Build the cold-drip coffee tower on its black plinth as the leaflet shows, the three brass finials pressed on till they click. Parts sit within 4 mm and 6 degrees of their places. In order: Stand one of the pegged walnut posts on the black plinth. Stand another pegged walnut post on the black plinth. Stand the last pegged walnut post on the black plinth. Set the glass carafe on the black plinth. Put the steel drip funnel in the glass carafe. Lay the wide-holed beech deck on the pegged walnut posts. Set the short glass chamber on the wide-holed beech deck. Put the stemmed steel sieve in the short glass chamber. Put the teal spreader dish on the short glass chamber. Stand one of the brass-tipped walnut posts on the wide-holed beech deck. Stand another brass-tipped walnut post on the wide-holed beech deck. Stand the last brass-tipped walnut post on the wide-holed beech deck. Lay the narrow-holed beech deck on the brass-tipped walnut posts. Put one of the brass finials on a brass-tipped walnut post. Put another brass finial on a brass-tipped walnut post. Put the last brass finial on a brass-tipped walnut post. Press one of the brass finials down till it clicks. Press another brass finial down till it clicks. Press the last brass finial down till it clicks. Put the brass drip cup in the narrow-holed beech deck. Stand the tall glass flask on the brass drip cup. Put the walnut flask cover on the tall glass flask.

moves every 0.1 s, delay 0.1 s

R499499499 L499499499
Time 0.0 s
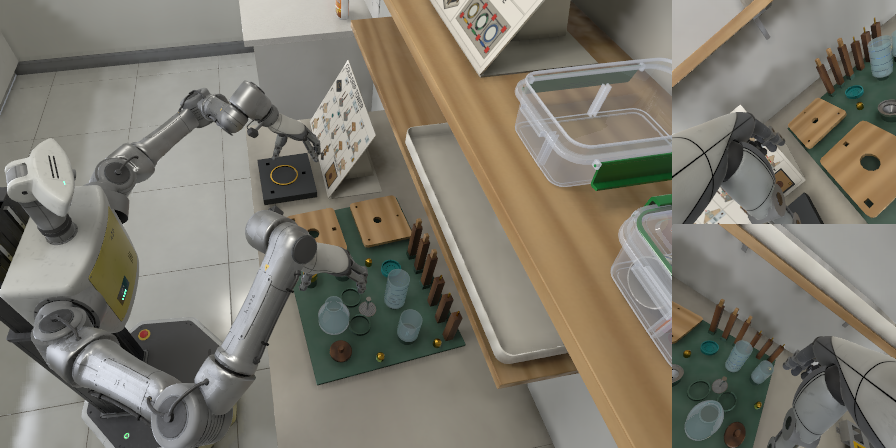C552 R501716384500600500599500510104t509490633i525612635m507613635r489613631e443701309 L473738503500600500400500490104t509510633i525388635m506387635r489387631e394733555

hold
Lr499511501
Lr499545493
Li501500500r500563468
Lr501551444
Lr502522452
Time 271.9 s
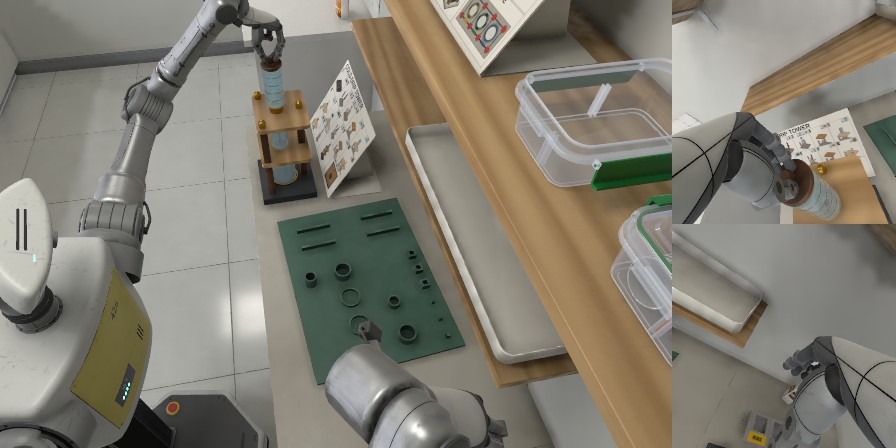C552 R540668294500600500600500501104t509490633i525612635m507613635r489613631e475654225 L458677538500600500416500446010t516463634i526437635m507436635r489453560e382686490

L498506499t498489497
L499505499t498489497
Lt498489497
Lt498489497
Lt498489497
Lt498489497
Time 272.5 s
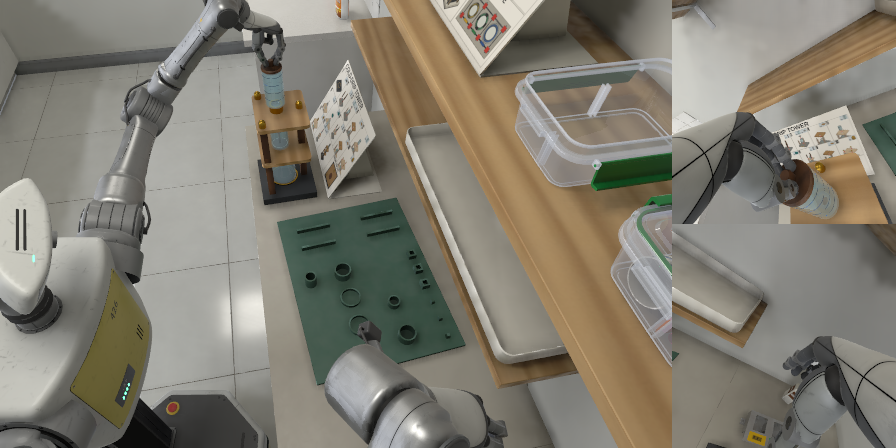C552 R540668294500600500600500501104t509490633i525612635m507613635r489613631e475654225 L458679538500600500416500446010t516463634i525437635m507436635r489453560e382687490

Lt499495498i500502499m500503499
L498499498t500500499i500501500m500501500
L498498498t500501500i500499500m500499500
hold
L499497499t500501500i500498500m500499500
L499496499m500499500
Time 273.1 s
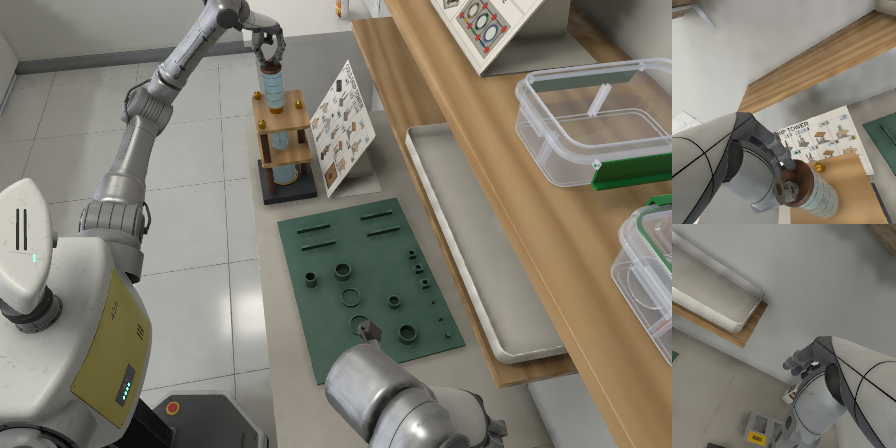C552 R540668295500600500600500501104t509490633i525612635m507613635r489613631e475654225 L458679538500600500416499446014t516465634i526436635m507435635r489453560e382687490

L498491498t499505500i500495500m500495500
L498482497t499507500i500492500m500491500r500502505
L494478488t499509500i500489500m500489500r500503507
L487480471t498510499i500488500m500489500r500503507e492498500
L480486456t498510499i500489500m500489500r500501506e477501499
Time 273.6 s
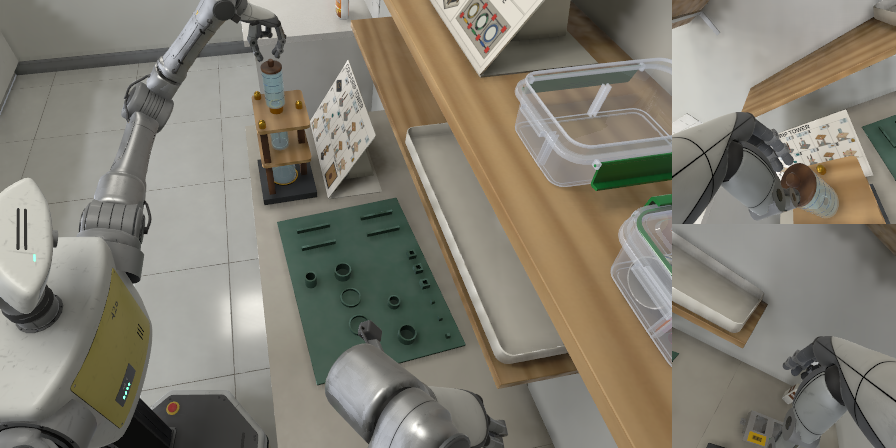C552 R540668295500600500600500501104t509490633i525612635m507613635r489613631e475654225 L457673535500600500416500446033t515474634i526425635m507424635r489456566e383684490

L476489449t498511500i500489500m500489500e468498497
Re501500502 L475491448t498511500i500489500m500489500e466494495
Re501500502 L477492450t498510500i500490500m500490500r500500501e467490494
L481494458e472489494
L486495467e480489495
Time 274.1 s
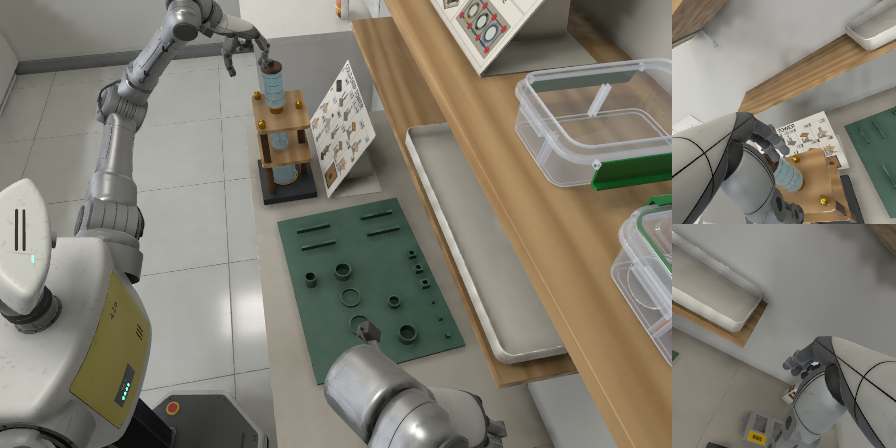C552 R540668294500600500600500501104t509490633i525612635m507613635r489613631e475653225 L446668510500600501416501446067t512491634i526407635m507407635r489457571e368683488

L491497479e486490496
L495499490e493494498
Le500498500
hold
hold
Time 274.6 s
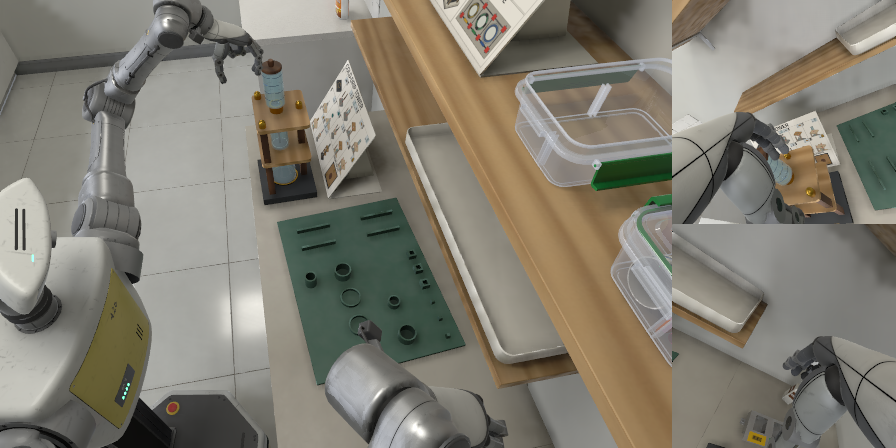C552 R540668295500600500600500501104t509490633i525612635m507613635r489613631e475653225 L443667503500600500416500446070t512492634i526406635m507405635r489457571e361680486

hold
hold
hold
hold
hold
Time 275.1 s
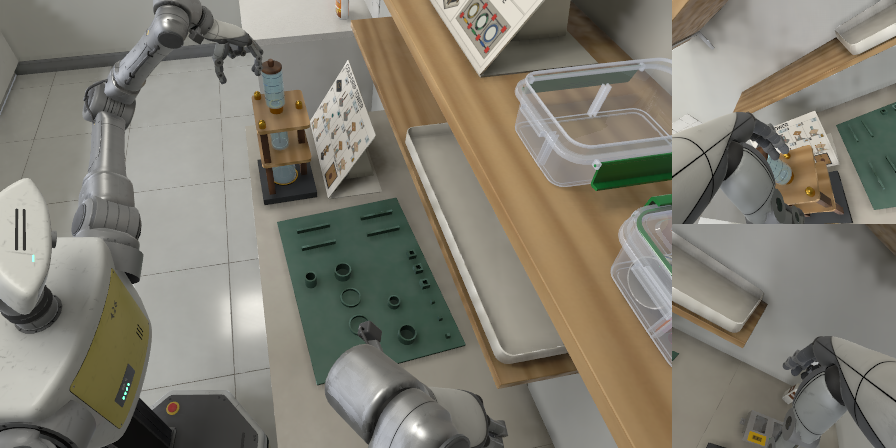C552 R540668294500600500600500501104t509490633i525612635m507613635r489613631e475653225 L443667503500600500416500446070t512492634i526406635m507405635r489457571e361680486

hold
hold
hold
hold
hold
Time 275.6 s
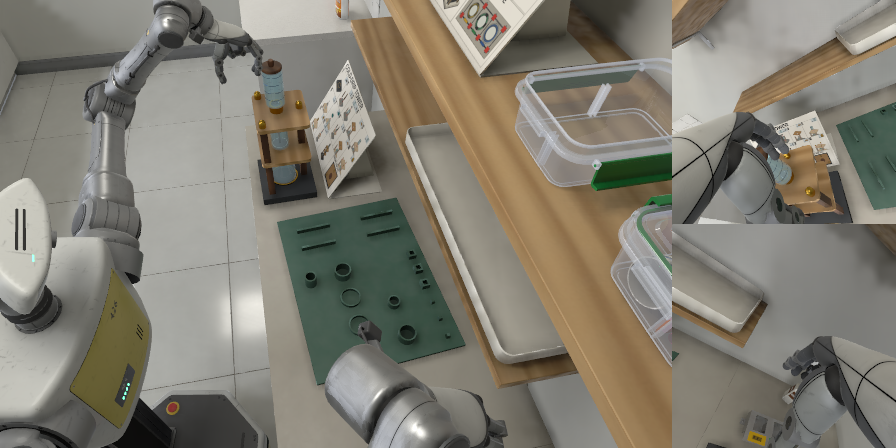C552 R540668294500600500600500501104t509490633i525612635m507613635r489613631e475653225 L443667503500600500416500446070t512492634i526406635m507405635r489457571e361680486

done
